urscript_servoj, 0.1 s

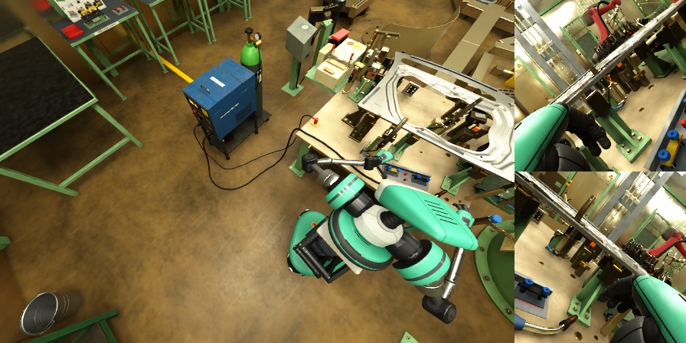R joints 2 51 9 135 36 -50 23, 524 -260 898, 48 10 -87, 85 18 49, 86, tips 15 -4 124, 21 97 125, 4 97 125, -12 98 121, -28 98 106. L joints 28 56 -26 136 14 -58 49, 533 163 897, 50 -10 -86, -84 18 -50, 22, tips 15 -29 124, 24 -66 125, 7 -66 125, -10 -40 66, -22 -39 60. Torso joints 174. Base. Camera -412 229 1976, 23 34 -91, 77 -63 -4
servoj([0.0331, 0.8911, 0.1609, 2.3517, 0.6207, -0.8739, 0.4008]) # right
rq_move(26) # right
set_thumb([0.015, -0.004, 0.124]) # right
set_index([0.021, 0.097, 0.125]) # right
set_middle([0.004, 0.097, 0.125]) # right
set_ring([-0.012, 0.098, 0.121]) # right
set_little([-0.028, 0.098, 0.106]) # right
servoj([0.4948, 0.9857, -0.4618, 2.3775, 0.2524, -1.0142, 0.8555]) # left
rq_move(196) # left
set_thumb([0.015, -0.029, 0.124]) # left
set_index([0.024, -0.066, 0.125]) # left
set_middle([0.007, -0.066, 0.125]) # left
set_ring([-0.010, -0.040, 0.066]) # left
set_little([-0.022, -0.039, 0.060]) # left
set_torso([0.174])
set_base([0.000, 0.000, 0.0000])

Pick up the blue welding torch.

servoj([0.0322, 0.8904, 0.1615, 2.3540, 0.6189, -0.8751, 0.4017]) # right
servoj([0.4921, 0.9881, -0.4596, 2.3792, 0.2523, -1.0127, 0.8571]) # left
rq_move(197) # left
set_thumb([0.014, -0.029, 0.124]) # left
set_little([-0.021, -0.039, 0.060]) # left
set_base([0.006, -0.003, 0.0026])
